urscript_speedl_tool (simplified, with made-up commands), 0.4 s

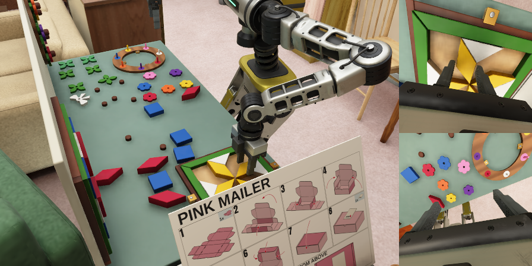R -173 480 1230, 0 100 0, -26 0 97, 110. L 138 691 658, 0 100 -1, 45 -1 -89, 43. Base. Camera 731, 0 65 76, 100 0 0

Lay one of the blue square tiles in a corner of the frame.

right: speedl(in_tool([0.000, 0.000, 0.000, 0.00, 0.00, 0.00]), a=5)
right: rq_move(0)
left: speedl(in_tool([-0.037, -0.115, -0.066, 0.00, 0.00, -0.02]), a=5)
left: rq_move(104)
set_base([0.000, 0.000, 0.000])
